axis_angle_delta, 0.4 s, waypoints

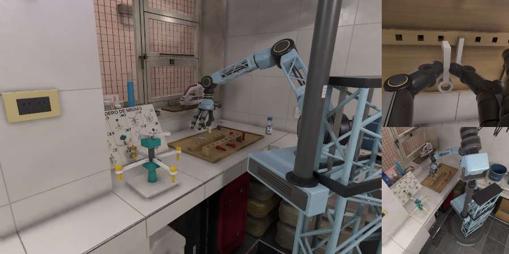R 763 148 121, -10 11 -99, -45 88 14, 5, tips 0 -14 176, 30 98 176, 0 14 178, -30 98 175. Base. Camera -502 727 503, 90 -34 -27, -35 -94 1

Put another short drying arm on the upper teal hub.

position: -3.3 3.8 3.0; rotation: -0.01 -0.07 1.00 6.8; gripper: 0.0; thumb: 0.0 1.7 -0.7; index: 0.0 -0.2 0.0; middle: 0.0 -2.5 -1.2; ring: 0.0 0.0 0.0
base: 0.0 0.0 0.1
